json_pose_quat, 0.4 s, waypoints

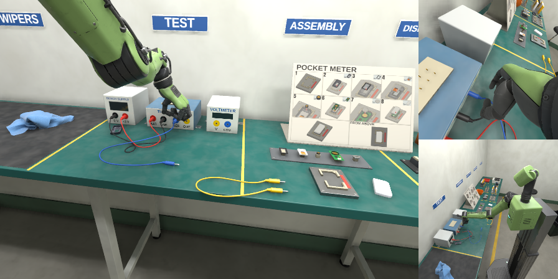R 521 -423 63, 27 20 -94, -37 -88 -30, 16, tips 17 26 106, 17 69 107, 6 43 73, -10 40 65. Base. Camera -283 -375 367, 88 -20 -44, -21 -98 3
{"arm": {"position": [0.521, -0.423, 0.063], "rotation": [0.129, -0.963, 0.208, -0.115], "gripper": 0.016, "thumb": [0.017, 0.026, 0.106], "index": [0.017, 0.069, 0.107], "middle": [0.006, 0.043, 0.073], "ring": [-0.010, 0.040, 0.065]}, "base": [0.000, 0.000, 0.000]}

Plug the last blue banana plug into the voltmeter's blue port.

{"arm": {"position": [0.451, -0.412, 0.069], "rotation": [0.082, -0.908, 0.395, -0.117], "gripper": 0.015, "thumb": [0.016, 0.026, 0.106], "index": [0.017, 0.068, 0.107], "middle": [0.006, 0.043, 0.074], "ring": [-0.010, 0.040, 0.066]}}
